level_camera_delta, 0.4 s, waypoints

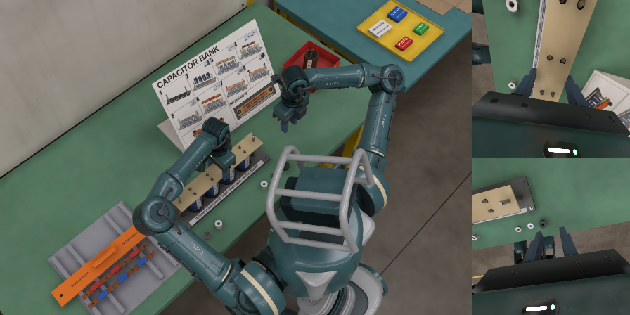R 144 1223 866, 1 100 -1, 70 0 71, 33. L -74 1295 750, -1 100 -1, -70 0 72, 55. Base. Camera 1394, -1 85 52, 100 1 0

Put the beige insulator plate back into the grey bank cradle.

R500500500500500500500 L500500500500500500513 B500500500
